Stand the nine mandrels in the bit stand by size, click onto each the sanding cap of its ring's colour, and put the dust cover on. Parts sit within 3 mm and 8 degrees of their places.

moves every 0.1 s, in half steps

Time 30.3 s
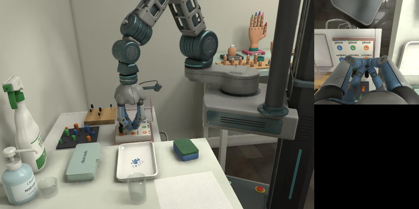C524 R480606444500600500436500423005t500489657i511500656m500513657r487500657e519488473

hold
R500508500
R500516500
R500516500
R500510500t500507497i490500495m499487493r511500494
Rt500502499i497500498m500496498r504500498
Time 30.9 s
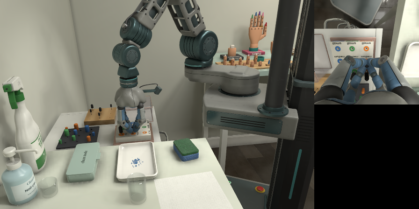C524 R480609444500600500436500423005t500489657i512500657m500514657r487500657e518489472

R500498500t500499500i501500500m500501500r499500500
R500484500t500497500i503500500m500503500r497500500
R499468503t500495500i505500500m500505500r495500500
R487448518t500490500i510500500m500509500r491500500
R471440536i507500500m500506499r494500500
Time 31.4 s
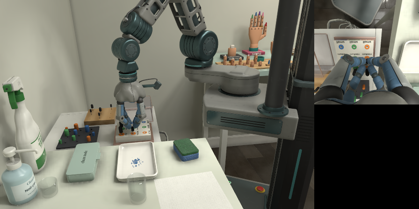C524 R479602445500600500436500423017t500483657i517500657m500519658r482500657e521486475

R453454558t500495500m500503499
R442478573m500501500
R436494581
R436498581
R436500581
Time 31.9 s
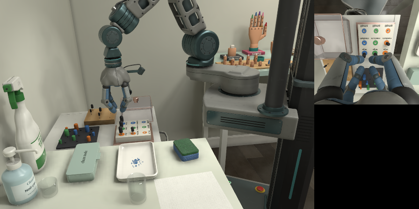C524 R464596464500600500436500423026t500478657i521500657m500523657r478500657e517487484

R434500582i501500501
R434500582
R436500581500502500500
R438502579
R441506575
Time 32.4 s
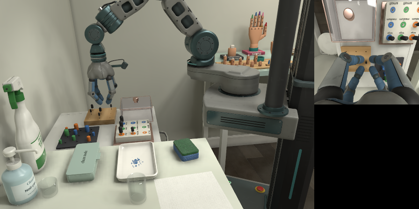C524 R446596485501600500436500424026t500478657i523500658m500523658r478500657e507494492

R456510555
R474510533
R488506513
hold
hold
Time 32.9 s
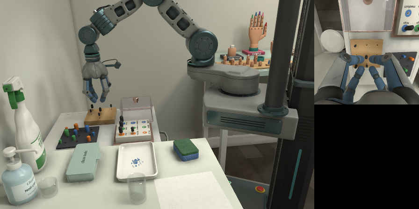C524 R439598494501600500436500424026t500478657i523500658m500523658r478500657e502498496

hold
R500500500
R500502500
R500516500
R500532500
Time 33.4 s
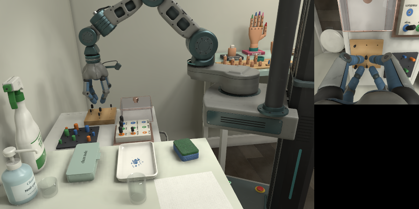C524 R439600494501600500436500424026t500478657i523500658m500523658r478500657e502498496

R500546500
R500552500t500504500i494500500m500495500r504500500
R500542500
R500526500t500504500i494500500m500495500r504500500
Rt500504500i494500500m500495500r505500500
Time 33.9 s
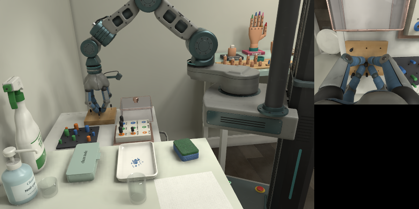C524 R439610494501600500436500424017t500482657i517500658m500518658r482500657e497503495

R500502500t500504500i494500500m500495500
Rt500504500i494500500m500495500r505500500
R500498500t500505500i494500499m500494499r505500500
R500486500t500505500i499500499m500495500r500500499
R502468499t500501499i497500498m500498499r502500499
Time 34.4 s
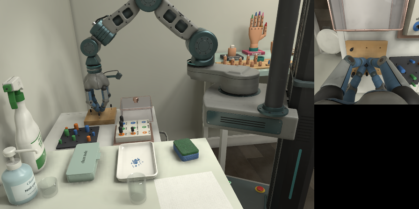C524 R439608493500600500436500424007t500487658i513500658m500513659r485500658e498502495

R505440496t500504497i491500495m500493496r508500496
R511422489t500507495i485500492m500487492r514500493
R531428469500500500500t500509495i484500491m500486491r515500492
R553448446t500509495i483500491m500485491r516500491
R567472433r516500492
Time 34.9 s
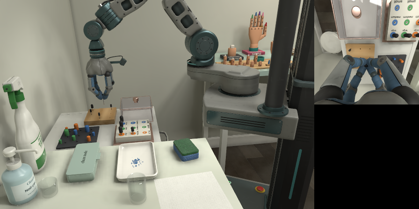C524 R448592485499600500436500424005t500488657i511500657m500512657r486500657e509492493

R570490429
R572498429r515500492e547478483
R573500426
R573500428
R571502427499498498500
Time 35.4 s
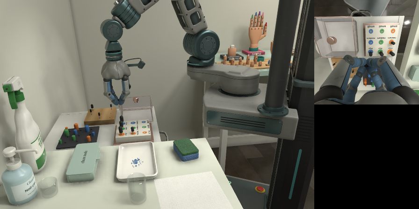C524 R467592466500600500436500424005t500488657i511500658m500512657r486500657e522486488

R568510430
R562518437
R542526457
R522526479
R506516493
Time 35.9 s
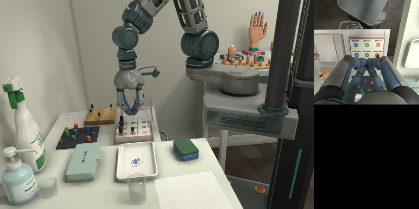C524 R479597455500600500436500423005t500488657i511500658m500512657r486500657e525484482

R501506497498498501500
R500500500
hold
hold
hold
R500512500
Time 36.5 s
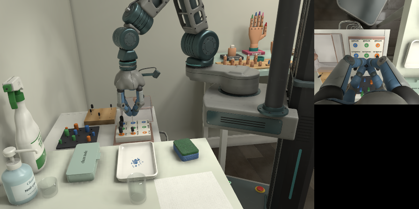C524 R479597454500600500437500423005t500488657i511500658m500512657r486500657e525484482

R499522498
R499532498
R500534500
R500528500
R500518500
